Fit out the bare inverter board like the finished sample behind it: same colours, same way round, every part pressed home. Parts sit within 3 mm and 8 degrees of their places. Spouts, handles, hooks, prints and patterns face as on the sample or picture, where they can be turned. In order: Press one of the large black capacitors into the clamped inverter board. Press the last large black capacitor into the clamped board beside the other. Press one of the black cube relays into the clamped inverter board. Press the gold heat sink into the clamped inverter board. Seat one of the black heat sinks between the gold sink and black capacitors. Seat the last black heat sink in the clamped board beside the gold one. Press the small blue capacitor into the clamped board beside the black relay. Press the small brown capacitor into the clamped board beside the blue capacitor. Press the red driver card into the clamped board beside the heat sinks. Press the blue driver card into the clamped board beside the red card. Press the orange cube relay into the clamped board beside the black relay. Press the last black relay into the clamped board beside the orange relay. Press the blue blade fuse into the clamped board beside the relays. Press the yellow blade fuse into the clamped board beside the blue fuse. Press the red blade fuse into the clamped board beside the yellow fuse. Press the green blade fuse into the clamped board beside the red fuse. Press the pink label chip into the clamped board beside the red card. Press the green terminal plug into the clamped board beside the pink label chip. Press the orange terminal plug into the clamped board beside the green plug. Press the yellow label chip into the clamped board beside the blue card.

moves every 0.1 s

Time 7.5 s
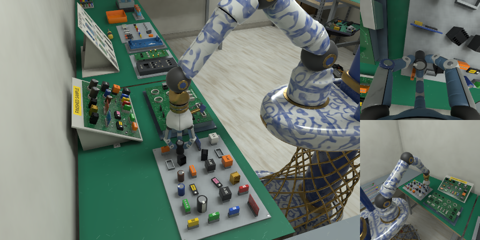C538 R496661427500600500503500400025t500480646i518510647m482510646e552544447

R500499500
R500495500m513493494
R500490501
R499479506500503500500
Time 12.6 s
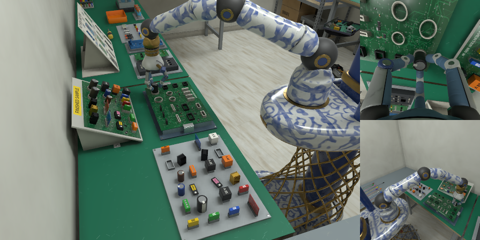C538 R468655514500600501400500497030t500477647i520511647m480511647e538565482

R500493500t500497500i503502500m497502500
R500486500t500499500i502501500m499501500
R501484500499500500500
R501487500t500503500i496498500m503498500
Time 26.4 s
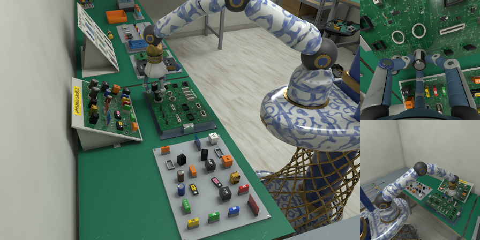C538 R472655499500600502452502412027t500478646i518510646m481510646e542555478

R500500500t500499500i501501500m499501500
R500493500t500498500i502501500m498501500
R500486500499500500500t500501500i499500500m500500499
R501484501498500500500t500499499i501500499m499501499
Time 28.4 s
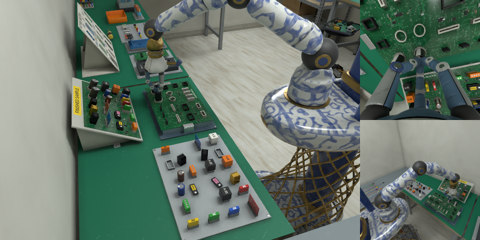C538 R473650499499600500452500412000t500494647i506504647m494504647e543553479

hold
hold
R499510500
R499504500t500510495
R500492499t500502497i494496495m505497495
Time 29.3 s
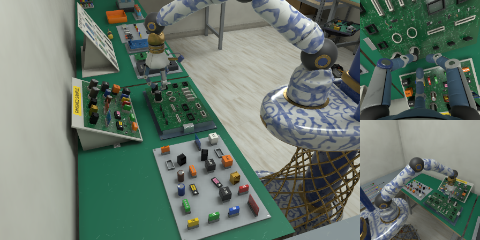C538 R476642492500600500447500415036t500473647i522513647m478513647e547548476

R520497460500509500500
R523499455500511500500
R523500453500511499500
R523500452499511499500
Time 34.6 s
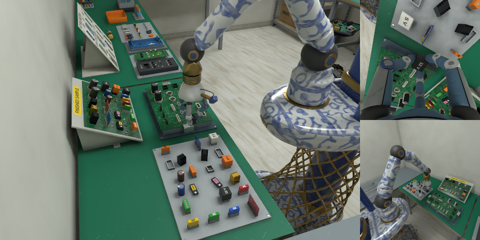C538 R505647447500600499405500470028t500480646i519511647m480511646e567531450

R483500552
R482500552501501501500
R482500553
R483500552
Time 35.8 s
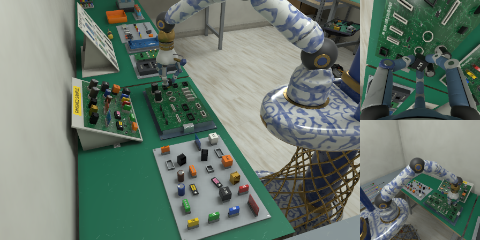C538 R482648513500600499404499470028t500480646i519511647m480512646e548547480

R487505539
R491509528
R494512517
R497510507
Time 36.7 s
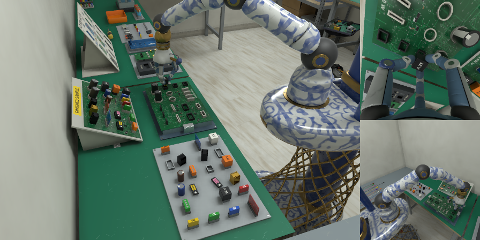C538 R479653524499600500404499470028t500480646i519511647m480512646e544557488

R501504499
R501506499
R500508499
hold
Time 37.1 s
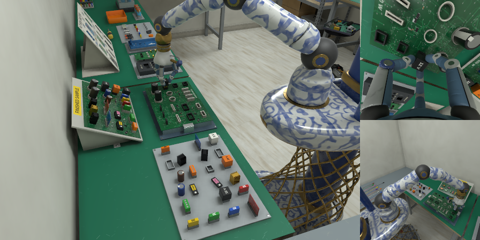C538 R479655524498600500404498470028t500480646i519511647m480512646e543557488

R500502500
hold
hold
R500501500t500504499i493497497m507497497
R500502500t500501499i497499499m502499499
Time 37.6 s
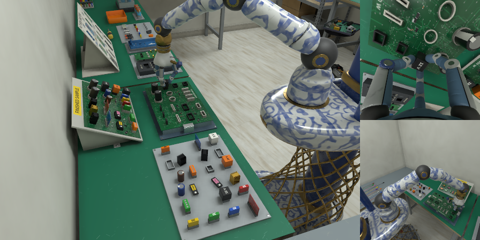C538 R479656524498600500404498470028t500480646i519511647m480512646e543557488

Rt500499500i501500500m499500500
Rt500499500i501501500m499501500
Rt500498500i502501500m499501500
R500499500t500497500i502501500m498501500
R500493500t500495500i503502500m496502500
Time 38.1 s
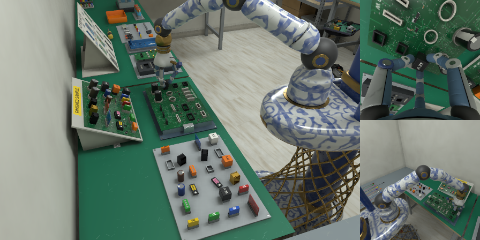C538 R479656524498600500404498470033t500477646i522512647m478513647e543558489

R500486500500500499500t500497500i501501500m498501500
R501484500t500498500m501500500
R501487500500500499500t500503500i497498500m503499500
Rt500504500i495497500m504498500
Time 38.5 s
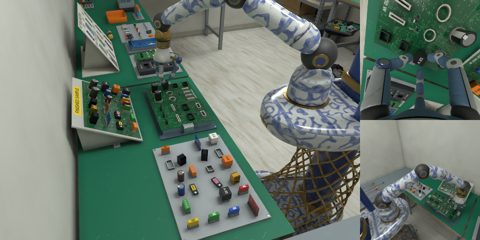C538 R479651524499600500404499470036t500475646i523513647m477513647e544555488

R500499500t500504500i495497500m504497500
R500502500t500504500i495497500m504497500
Rt500504500i495497499m504497500
Rt500504500i495497500m505498500
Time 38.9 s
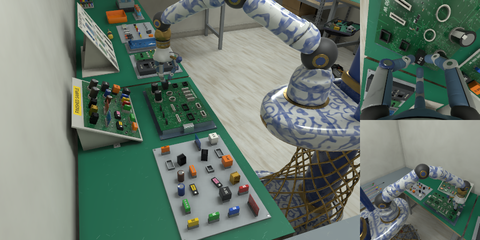C538 R479651524500600500404499470024t500480646i517509647m481510647e544555488

Rt500504500i495497500m505498500
Rt500504500i495498500m505498500
R500501500t500504500i495497500m505497500
Rt500504500i495497500m505497500
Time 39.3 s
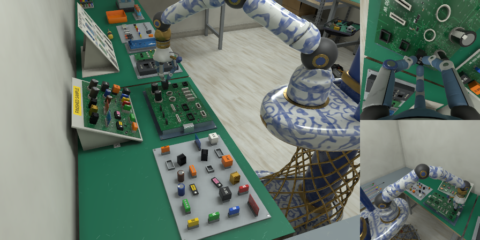C538 R479651524500600500404499470013t500485646i511506647m487508647e544556488

Rt500504500i495497500m505497500
Rt500504500i495497499m505497499
R500501500t500504500i495497499m505497499
R500504500t500504500m505497500
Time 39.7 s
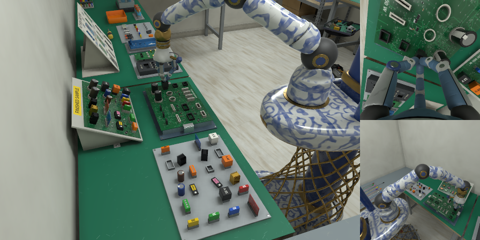C538 R479651524500600500404499470002t500490646i506503647m492505647e544556488

R500508500t500505500
R501511500t500505500
R501514500500500499500t500504498i494498497m505497497
R500514500t500507496i490495494m510494494
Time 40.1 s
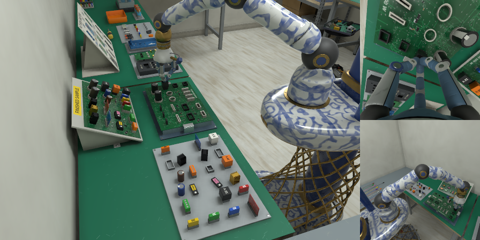C538 R479652524499600500404499470000t500492647i506503647m493504648e544556488

R500514500t500510494i486492491m514492491
Ri486492492m513492492
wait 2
R500509500
R500503500t500509496i487493493m512493493
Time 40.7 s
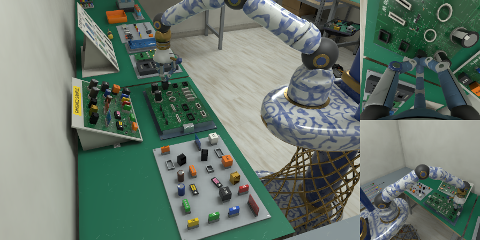C538 R479652524499600500404500470000t500492646i505502646m494503646e544556488

R501491498t500503498i494497496m506497496
R503479495500502500500t500491499i507505499m493504499
R506477487500504500500t500483500i516510500m485509500
R510484477500507500500t500484501i516510501m485509501
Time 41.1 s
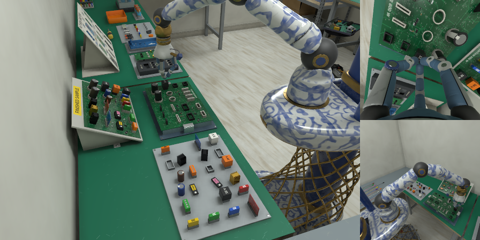C538 R480646521500600500404500473011t500484646i511506646m489506646e546552486

R514493466500510500500i512507501
R519497457500512499500t500496500
R521499452500514499500e514478467
R522500450500515499500
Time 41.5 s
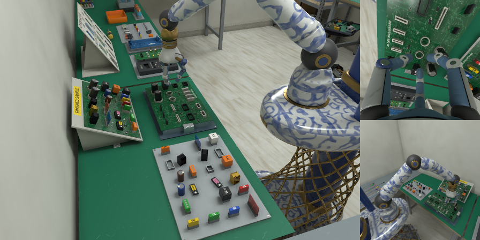C538 R488644504500600500400500490035t500474647i522513647m478512647e552542475

R522500449500515500500
R522499450499514500500
R522499450499514499500
R522500450499515499500
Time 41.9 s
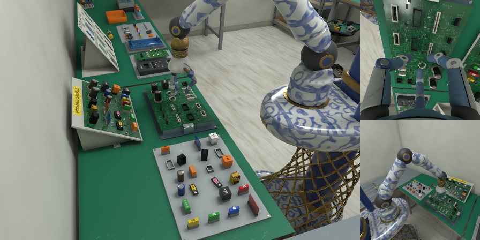C538 R498644483499600500401499512036t500474647i522513647m478512647e560534463

R522500450500515499500
R522500450500515499500
R522500450499515500500
R522500450499515500500
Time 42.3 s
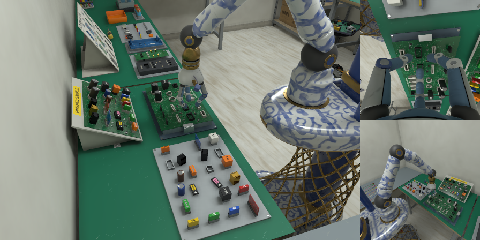C538 R507644462499600500406499533036t500474647i522513647m478512647e569529453

R523499450499514499500
R522500450500514499500
R522500450500515500500
R522500450499515500500
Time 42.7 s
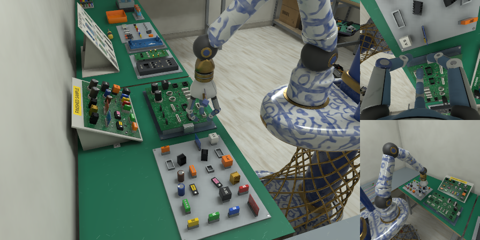C538 R517644441499600501415499553036t500474647i522513647m478512647e577527445

R522500450499515500500
R521500450499515500500
R522500450499515499500
R523501450499515499500
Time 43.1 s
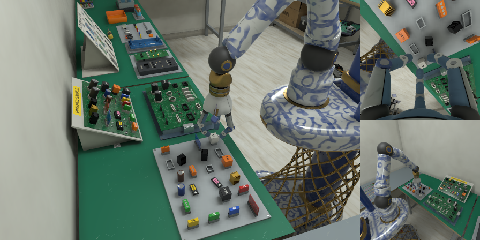C538 R527644420500600500429500570036t500474647i522513647m478512647e583526437

R522505451500515500500
R521510452500514500500
R519516457499512500500
R516520464499511500500e504513473
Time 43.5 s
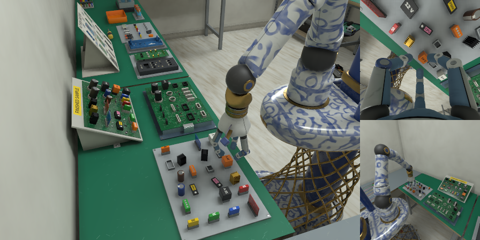C538 R536648400500600501444499583036t500474647i522513647m478512647e588530427

R511520476499507500500e502513478
R506517486499504500500
R502511494
R501505499
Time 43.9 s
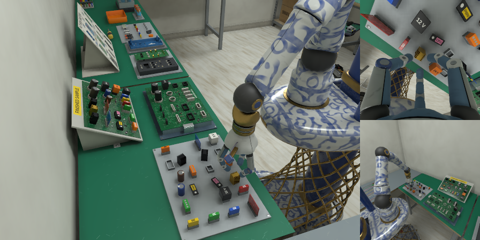C538 R539655393500600500451500587036t500474647i522513647m478512647e588534420

R500502501500500500500
hold
hold
hold
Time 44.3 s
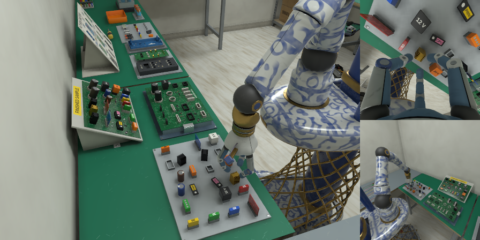C538 R539656393500600500451500587036t500474647i522513647m478512647e588534419

R500504499500502500500
R500509499500503500500
R500513499500502500500
R500515500t500503500i497499500m503498500
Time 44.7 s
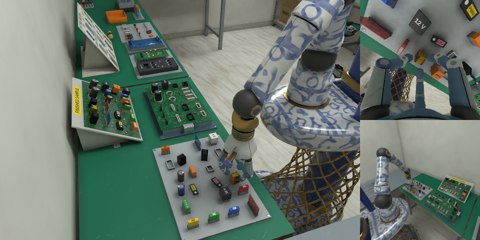C538 R539660392500600500453500588035t500474647i522513647m478512647e587536418

R500513500t500505500i495497500m505497500
R500508500t500505500m505497500
R500504500t500505500i495497500m506497500
Rt500505500i499500500m502500499
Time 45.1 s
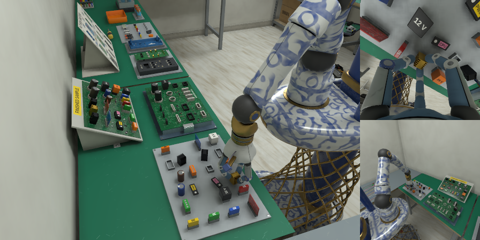C538 R539663392500600500453500588025t500480647i518510647m482509648e585538416

Rt500505500m501500499
Rt500505500
Rt500503500
Rt500502499i494497498m506497498
Rt500505497i489494495m510494495
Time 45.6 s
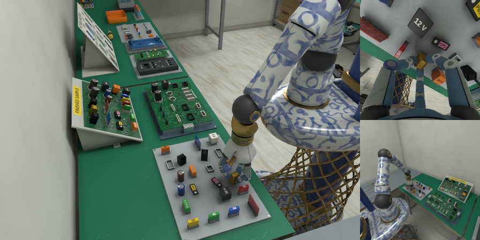C538 R539663392500600500453500588022t500484647i518510647m483510647e585538416

hold
R500499500
R500496501m509497496
R499490502i491496496
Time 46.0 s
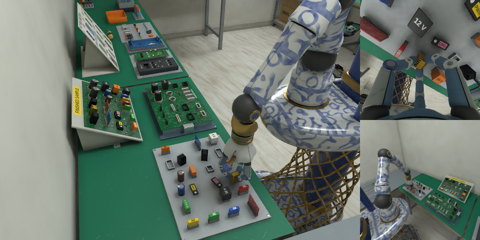C538 R539662392500600500453500588020t500485646i517509646m483509646e585538416

R497479505500498500500
R493468510500495500500
R486464519500490500500
R480466527500487500500
